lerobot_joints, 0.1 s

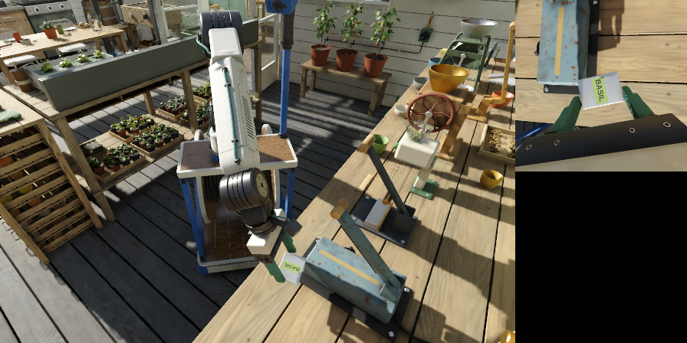R joints -2 29 95 31 46 -77, 908 75 90, 22 38 -90, 86 -51 0, 74. Camera 1274 -30 674, -77 9 -63, 13 99 -2
{"j1.pos": -2.0, "j2.pos": 28.9, "j3.pos": 95.0, "j4.pos": 30.9, "j5.pos": 45.8, "j6.pos": -77.2, "grip.pos": 68}

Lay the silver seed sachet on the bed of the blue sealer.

{"j1.pos": -6.7, "j2.pos": 26.1, "j3.pos": 98.1, "j4.pos": 29.3, "j5.pos": 41.6, "j6.pos": -67.9, "grip.pos": 64}
